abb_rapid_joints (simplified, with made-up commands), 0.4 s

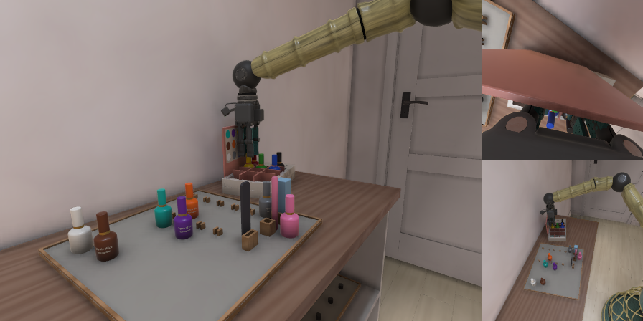R joints 138 52 20 77 -55 -72 2, 782 -638 112, 0 0 -100, 0 -100 0, 26. Torso joints 479. Camera 433 110 256, 44 -87 -21, -90 -44 -3
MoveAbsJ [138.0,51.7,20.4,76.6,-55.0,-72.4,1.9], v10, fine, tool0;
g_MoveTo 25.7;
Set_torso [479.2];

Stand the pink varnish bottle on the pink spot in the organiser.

MoveAbsJ [144.9,52.1,18.3,84.4,-56.0,-73.0,9.0], v150, fine, tool0;
g_MoveTo 23.4;
Set_torso [478.2];
